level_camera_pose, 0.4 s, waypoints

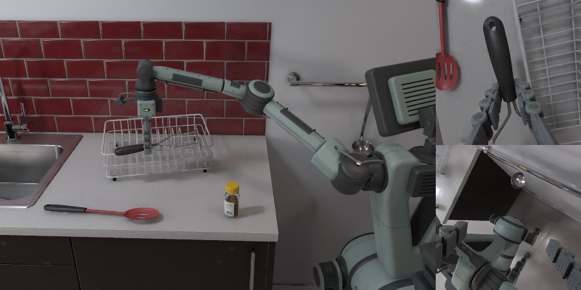R 803 407 1363, -54 84 6, 81 50 30, 116. L -219 619 1208, -4 100 -2, -17 1 99, 21. Camera 765, 0 45 89, 100 0 0
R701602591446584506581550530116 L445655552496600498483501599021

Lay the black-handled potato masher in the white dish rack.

R701602591446584506582550530116 L446653574492600498481500598000
